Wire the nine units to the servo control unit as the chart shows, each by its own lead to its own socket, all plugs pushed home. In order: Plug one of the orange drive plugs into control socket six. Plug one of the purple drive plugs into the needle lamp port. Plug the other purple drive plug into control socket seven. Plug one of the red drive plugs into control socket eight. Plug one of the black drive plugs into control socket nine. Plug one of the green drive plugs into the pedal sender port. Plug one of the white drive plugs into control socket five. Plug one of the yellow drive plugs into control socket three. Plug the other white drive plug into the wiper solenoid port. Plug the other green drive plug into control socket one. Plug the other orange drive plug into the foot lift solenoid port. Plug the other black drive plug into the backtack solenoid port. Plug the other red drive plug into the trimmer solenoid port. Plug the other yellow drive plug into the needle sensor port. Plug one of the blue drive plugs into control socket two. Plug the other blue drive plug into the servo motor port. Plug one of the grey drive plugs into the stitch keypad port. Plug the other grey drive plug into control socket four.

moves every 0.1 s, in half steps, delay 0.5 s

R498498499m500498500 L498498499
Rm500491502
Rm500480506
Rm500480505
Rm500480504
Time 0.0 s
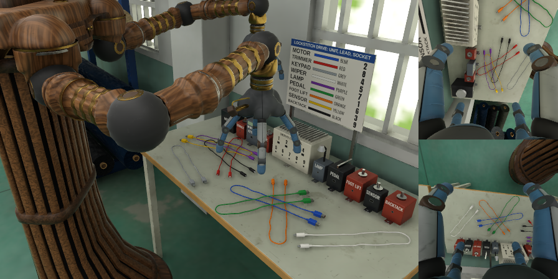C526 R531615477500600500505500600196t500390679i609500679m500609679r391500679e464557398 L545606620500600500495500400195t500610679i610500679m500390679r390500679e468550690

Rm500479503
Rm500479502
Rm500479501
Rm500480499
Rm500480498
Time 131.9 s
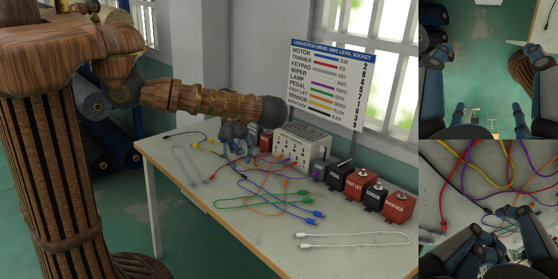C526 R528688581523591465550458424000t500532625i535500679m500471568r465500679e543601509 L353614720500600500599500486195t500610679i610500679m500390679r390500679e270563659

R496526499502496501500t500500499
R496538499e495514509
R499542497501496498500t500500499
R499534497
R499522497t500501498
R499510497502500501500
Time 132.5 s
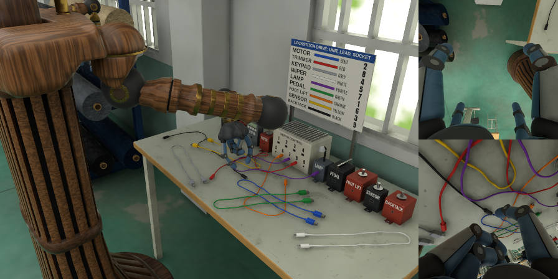C526 R528691582523591466551459425000t500533625i535500679m500471568r465500679e543603509 L353614720500600500599500486195t500610679i610500679m500390679r390500679e270563659

R499502497t500501498
hold
hold
Rt500501499
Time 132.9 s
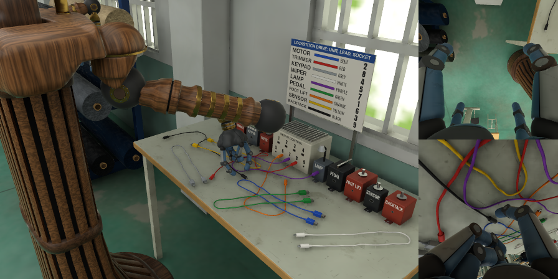C526 R528698582524591466552458426000t500532626i535500679m500471568r465500679e542606510 L353614720500600500599500486195t500610679i610500679m500390679r390500679e270563659

Rt500500499
hold
Rt500501499
Rt500501498i499500500r501500500
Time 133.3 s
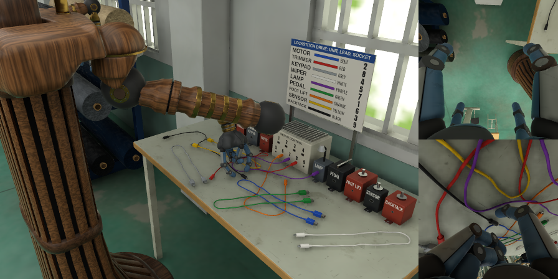C526 R527699582524591466552459425000t500532626i534500679m500471568r466500679e542606510 L353614720500600500599500486195t500610679i610500679m500390679r390500679e270563659

hold
Rt500501498i498500499r502500499
Ri498500499r502500499
Ri498500499r502500499
Rt500500499i498500499r502500499
Ri498500499r502500499
Ri498500499r502500499
Ri498500499r502500499
Rt500501498i498500499r502500499
Ri498500499r502500499
Ri498500499r502500499
Ri498500499r502500499
R501502496t500502495i483500491r517500491
R504520493t500502496
R506534489i484500491r516500491
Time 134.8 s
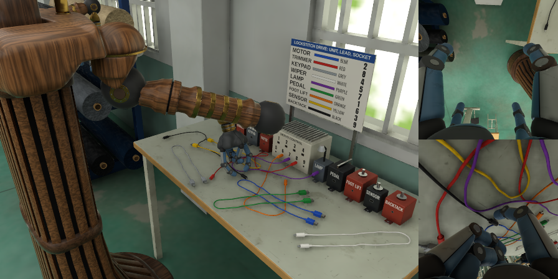C526 R527699582524591466552459425000t500532626i529500676m500471568r471500676e542606510 L353614720500600500599500486195t500610679i610500679m500390679r390500679e270563659

R505526491500500500500i485500489r515500489
Ri485499489r515500489
Ri486498488r514499488
Ri486498488r514498488
R499496497t500501496
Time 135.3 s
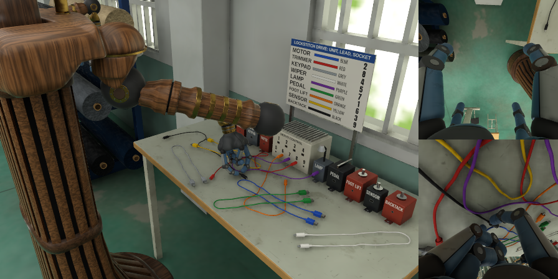C526 R528703580524591466552458425000t500533625i511501666m500471568r489501666e541609509 L353614720500600500599500486195t500610679i610500679m500390679r390500679e270563659

R499488497e503490505
R499476497498500499500r513500489e505480512
R500464500495500496500t500501497
R500456500490500492500
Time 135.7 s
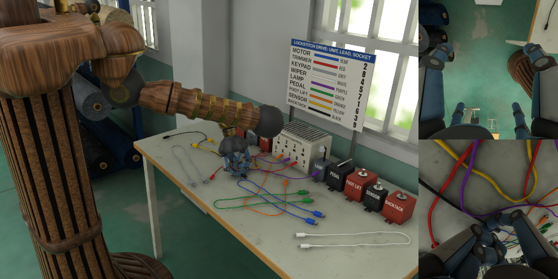C526 R529704580524591466552458426000t500533625i509500663m500471568r491500663e541609509 L353614720500600500599500486195t500610679i610500679m500390679r390500679e270563659

R498454499487500489500
R498464499486500491500
R501478498489500494500
R501490496
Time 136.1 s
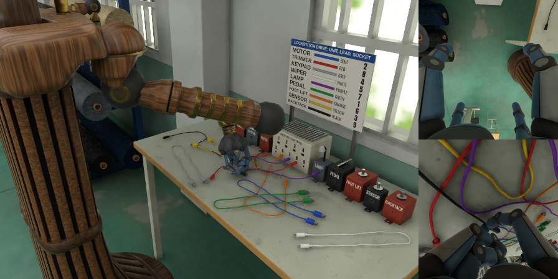C526 R529699580525590465552457426000t500533625i509499663m500471568r491499663e542606510 L353614720500600500599500486195t500610679i610500679m500390679r390500679e270563659

hold
hold
hold
R513494494500496500500
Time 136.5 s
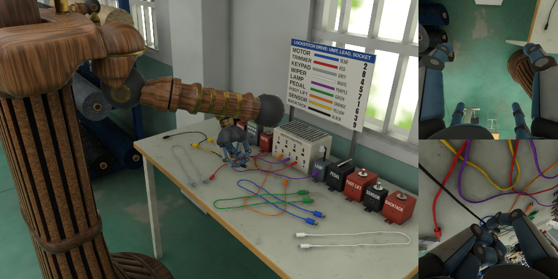C526 R529692580530585457549447431000t500533624i509499663m500471568r491499663e542602517 L353614720500600500599500486195t500610679i610500679m500390679r390500679e270563659

R531486489500488500500e509474486
R554476482504476501500e516454465
R571472477505466504500e518446445
R562476476505458504500
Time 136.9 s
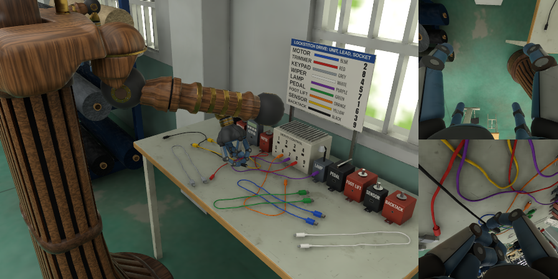C526 R529691580530585456549447431000t500533625i509499663m500471568r491499663e542602517 L353614720500600500599500486195t500610679i610500679m500390679r390500679e270563659

R542486482504452506500
R530492487504452506500e507462447
R525494489504452506500e505462447
R523496488504452506500e502462448
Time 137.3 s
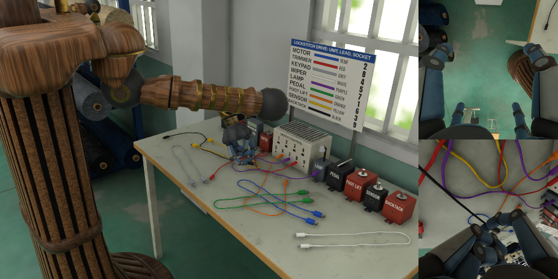C526 R540687577536586463561448439000t500533625i509499663m500471568r491499663e545594509 L353614720500600500599500486195t500610679i610500679m500390679r390500679e270563659

R521498488503452505500
R520496490502452507500
R518498489502452507500
R520500490502452507500e495468444
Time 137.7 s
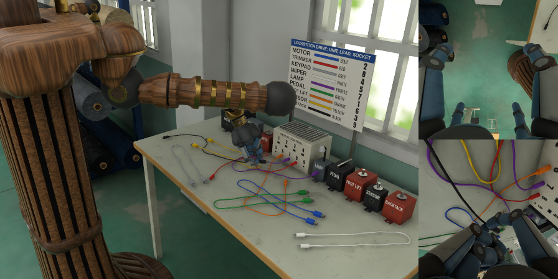C526 R548685575543588482582453468000t500533624i509499663m500471568r491499663e547585496 L353614720500600500599500486195t500610679i610500679m500390679r390500679e270563659

R523500488502452507500e493466445
R525500489501452509500e491468451
R529502488499452508500e491466457
R537506485500452506500e490468461
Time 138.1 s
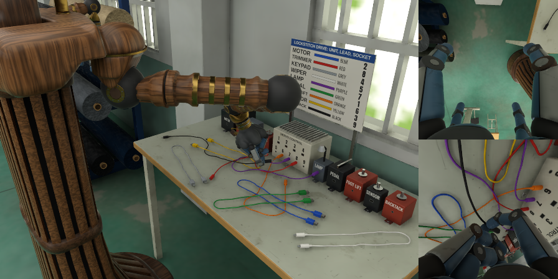C526 R553685574543590499590457500000t500533625i509499663m500471568r491499663e546578484 L353614720500600500599500486195t500610679i610500679m500390679r390500679e270563659

R548510482500452506500e490470467
R564518483500462506500e494480481
R578528486499474504500e499494496
R576534500499484502500e505512512
